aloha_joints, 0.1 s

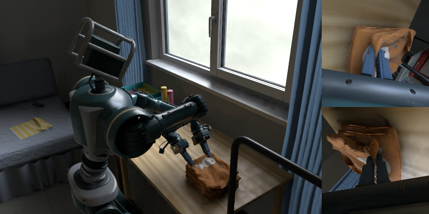R joints 92 -7 -131 93 -99 91 -78, 398 -84 820, 26 -63 -73, 10 77 -63, 6. L joints 65 14 -87 66 105 -47 -144, 508 -82 821, -3 -69 -73, 1 -73 69, 6. Torso joints 397. Base. Camera -288 -1025 1674, 45 79 -42, 86 -51 -5
[1.133, 0.245, -1.517, 1.155, 1.824, -0.822, -2.509, 0.06, 1.608, -0.117, -2.289, 1.615, -1.728, 1.587, -1.361, 0.06, 0.397, 0.000, 0.000, 0.000]

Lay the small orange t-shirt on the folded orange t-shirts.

[1.127, 0.254, -1.513, 1.158, 1.828, -0.828, -2.516, 0.00, 1.597, -0.130, -2.284, 1.596, -1.721, 1.589, -1.368, 0.00, 0.397, 0.000, 0.000, 0.000]
